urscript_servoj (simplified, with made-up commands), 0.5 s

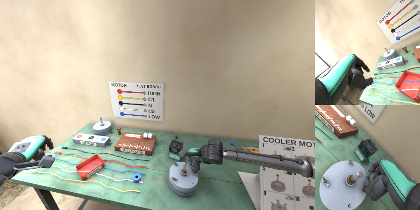R joints 88 62 -101 113 46 -57 70, 514 -215 885, -2 3 -100, 100 -5 -2, 1, tips 18 35 106, 19 56 108, 6 44 64, -10 42 57, -22 41 52. L joints -4 49 13 130 12 -58 43, 516 378 1030, 55 14 -82, -80 -21 -57, 9, tips 15 -29 125, 15 -63 125, 6 -44 74, -10 -40 66, -21 -39 60. Torso joints 274. Base. Camera 137 -8 1367, 92 -9 -37, -9 -100 1
right: servoj([1.5388, 1.0796, -1.7604, 1.9749, 0.7990, -1.0023, 1.2298])
right: rq_move(253)
right: set_thumb([0.018, 0.035, 0.106])
right: set_index([0.019, 0.056, 0.108])
right: set_middle([0.006, 0.044, 0.064])
right: set_ring([-0.010, 0.042, 0.057])
right: set_little([-0.022, 0.041, 0.052])
left: servoj([-0.0684, 0.8630, 0.2251, 2.2751, 0.2142, -1.0136, 0.7526])
left: rq_move(231)
left: set_thumb([0.015, -0.029, 0.125])
left: set_index([0.015, -0.063, 0.125])
left: set_middle([0.006, -0.044, 0.074])
left: set_ring([-0.010, -0.040, 0.066])
left: set_little([-0.021, -0.039, 0.060])
set_torso([0.274])
set_base([0.000, 0.000, 0.0000])

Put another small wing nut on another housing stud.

right: servoj([1.5319, 1.0777, -1.7597, 1.9658, 0.7968, -0.9944, 1.2265])
right: rq_move(254)
right: set_thumb([0.017, 0.038, 0.105])
right: set_index([0.019, 0.053, 0.105])
right: set_middle([0.006, 0.045, 0.064])
right: set_ring([-0.011, 0.043, 0.057])
right: set_little([-0.021, 0.040, 0.053])
left: servoj([-0.0679, 0.8629, 0.2245, 2.2758, 0.2136, -1.0145, 0.7529])
left: rq_move(230)
left: set_middle([0.006, -0.043, 0.074])
